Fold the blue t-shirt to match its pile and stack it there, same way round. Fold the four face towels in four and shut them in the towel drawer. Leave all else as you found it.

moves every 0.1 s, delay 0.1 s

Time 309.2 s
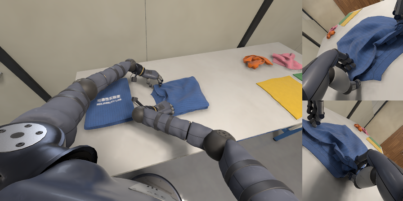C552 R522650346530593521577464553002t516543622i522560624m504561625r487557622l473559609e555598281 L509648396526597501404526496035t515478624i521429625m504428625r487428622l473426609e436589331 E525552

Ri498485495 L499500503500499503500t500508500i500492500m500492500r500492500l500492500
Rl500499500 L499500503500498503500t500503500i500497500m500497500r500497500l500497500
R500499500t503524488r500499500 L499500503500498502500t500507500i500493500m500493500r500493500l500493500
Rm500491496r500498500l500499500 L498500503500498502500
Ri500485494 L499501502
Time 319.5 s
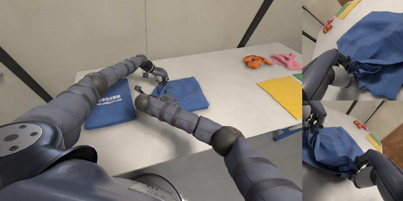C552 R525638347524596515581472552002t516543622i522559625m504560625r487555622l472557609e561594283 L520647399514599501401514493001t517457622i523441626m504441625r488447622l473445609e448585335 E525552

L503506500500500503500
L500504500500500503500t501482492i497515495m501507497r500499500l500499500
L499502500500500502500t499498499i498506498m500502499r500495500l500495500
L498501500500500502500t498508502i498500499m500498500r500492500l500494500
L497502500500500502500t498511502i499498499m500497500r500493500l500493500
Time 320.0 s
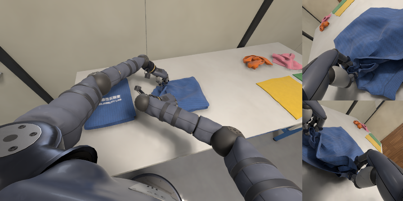C552 R525638347524596515581472552002t516543622i522559625m504560625r487555622l472557609e561594283 L520648399509600501401509493002t517459623i522441626m504442625r488444622l473442609e451584335 E525552

L497502500500500502500t498513502i500495500m500494501r500493500l500493500
L497501500499500502500t499508501i500495501r500496500
Lt500506500i500492500m500492500r500495500l500494500
L498500499500500502500t500502500l500497500
L498501499t500504500i500491500m500494500r500495500l500495500
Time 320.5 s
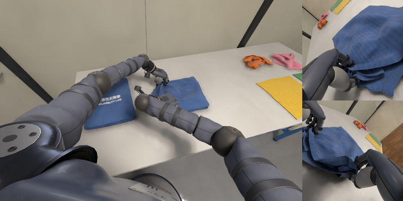C552 R525638347524596515581472552002t516543622i522559625m504560625r487555622l472557609e561594283 L519649398506600500400506493024t515472625i521434625m504433625r488435622l473432609e451584336 E525552

L498500500500500502500t500504500i500493500m500496500r500496500l500496500
L497500500t500505500i500492500m500495500r500494500l500494500
L497500499t501504500i500493500m500495500
L497501499t501505500i500493500m500495500r500495500l500495500
L497501500t500505500i500494500m500495500r500496500l500496500
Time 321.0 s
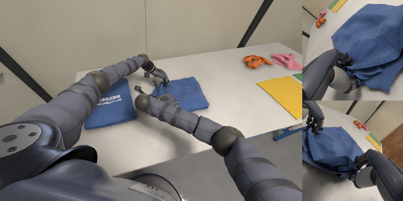C552 R525638347524596515581472552002t516543622i522559625m504560625r487555622l472557609e560594283 L517649398503600500400503493038t515478625i521424625m504426625r487427622l473425609e450583336 E525552

L497501500500500499500t500505500i500494500m500495500r500495500l500495500
L497501500t500505500i500494500m500494500r500495500l500496500
L497500499t500505500i500494500m500494500r500496500l500496500
L498500499t500505500i500494500m500494500r500496500l500496500
L498501500t500505500i500495500m500495500r500496500l500496500
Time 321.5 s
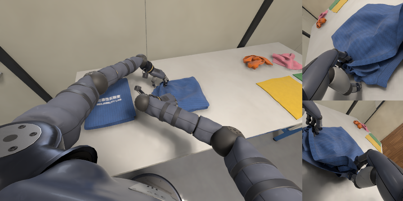C552 R525638347524596515581472552002t516543622i522559625m504560625r487555622l472557609e561594283 L515649398504600500400504493054t515485625i521416625m504417625r487420622l472418609e448584335 E525552

L497500500t500505500i500495500m500494500r500495500l500495500
L497500500t500504500i500495500m500495500r500496500l501498500
L497501500500500499500t500505500i500495500m500494500r500495500l500495499
L497501500t500504500i500496500r500496500
L497501499t500503500l500498500
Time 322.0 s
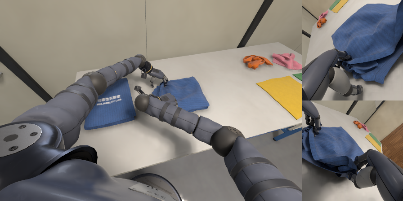C552 R525638347524596515581472552002t516543622i522559625m504560625r487555622l472557609e561594283 L514650398505600500400505493069t515492625i521409625m504409625r487413622l473411609e446584335 E525552

L498501499500500499500t500502500i500499500
L499502500500500497500i500501500m501500500l500499500
L499502500500500496500m500501500
L499502500501500497500t500499500m500499500r500502500l500502500
L499502500501500497500t500494500i500504501m500501500
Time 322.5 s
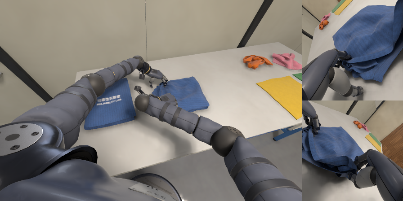C552 R525638347524596515581472552002t516543622i522559625m504560625r487555622l472557609e560594283 L513650398510599500401510493072t515495625i521408625m504408625r487412622l472409609e445586334 E525552

L499502500500500496500t500499500i500503501
L499503500500500496500t500502499m500503500r500497500
R500500500 L499504499500500497500t500504500i500501500l500499500
hold
L499505500
